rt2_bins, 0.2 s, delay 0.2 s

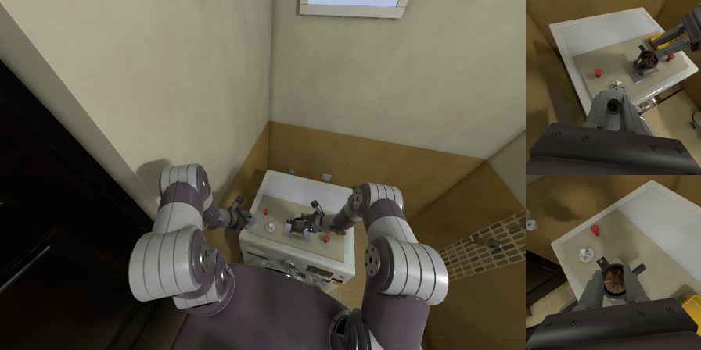R 457 -27 131, 31 61 -73, 89 -46 0, 36. L 356 202 193, 56 -40 -72, -58 -81 1, 27. Base. Camera -6 25 923, 64 21 -74, 31 -95 0

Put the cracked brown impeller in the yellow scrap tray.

0 128 128 122 128 128 128 156 128 128 128 128 128 128 209 128 128 128
